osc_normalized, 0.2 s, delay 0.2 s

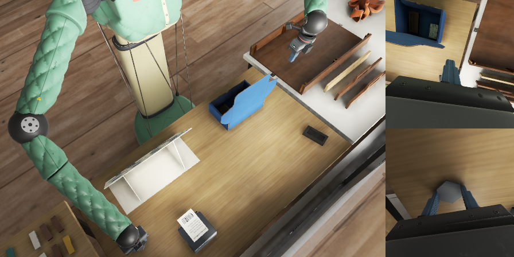R 825 -570 13, 0 0 -100, -14 99 0, 51. L 621 418 313, -14 -14 -98, -4 99 -14, 0. Base. Camera 1163 -440 1333, -43 25 -87, 57 82 -5

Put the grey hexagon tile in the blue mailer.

[0.001, 0.003, 0.155, 0.000, 0.000, 0.000, 0.43, 0.000, 0.000, 0.000, 0.000, 0.000, 0.000, 1.00, 0.000, 0.000, 0.000]
